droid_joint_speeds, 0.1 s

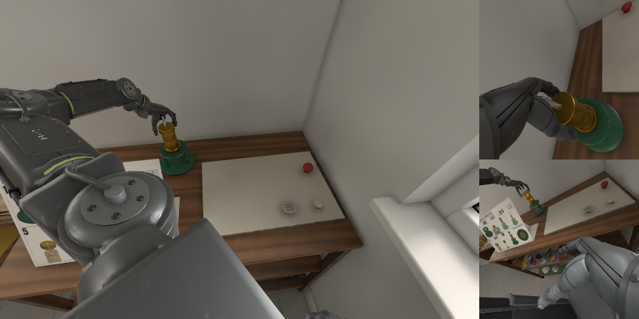R joints 8 47 -41 136 83 -67 40, 203 -28 1015, -79 44 -42, 60 70 -38, 81, tips 13 -10 103, 18 89 104, 3 89 105, -11 90 102, -24 88 86. L joints 81 111 -104 74 124 -40 -43, 272 711 1019, -4 0 -100, -98 -19 4, 68, tips 13 2 104, 20 -79 105, 5 -79 105, -8 -34 51, -18 -34 46. Torso joints 831. Base. Head 50 47. Camera 101 63 1501, 43 52 -73, 77 -64 0

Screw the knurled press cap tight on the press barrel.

[0.00, 0.00, 0.00, 0.00, -0.01, 0.00, 0.01, 0.00, 0.000, 0.000, 0.000, 0.000, 0.000, 0.000, 0.000, 0.000, 0.000, 0.000, 0.000, 0.000, 0.000, 0.000, 0.000, -1.44, 0.05, 0.76, 0.49, -1.76, 0.56, 3.36, 0.15, 0.000, 0.000, 0.000, 0.000, 0.000, 0.000, 0.000, 0.000, 0.000, 0.000, 0.009, 0.015, 0.000, 0.000, 0.000, 0.000, 0.000, 0.000, 0.00, 0.00, 0.00]
